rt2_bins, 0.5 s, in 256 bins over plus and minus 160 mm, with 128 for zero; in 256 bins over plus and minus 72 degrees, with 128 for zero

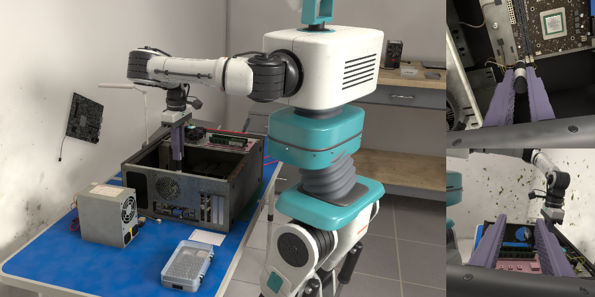R 448 -223 352, -23 97 1, 97 23 0, 42. L 493 122 153, 0 -1 -100, -34 94 -1, 17. Base. Camera -555 1032 739, 63 -68 -38, -73 -68 1

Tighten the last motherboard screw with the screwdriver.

0 128 128 128 128 128 128 171 127 129 128 128 127 66 255 128 128 128
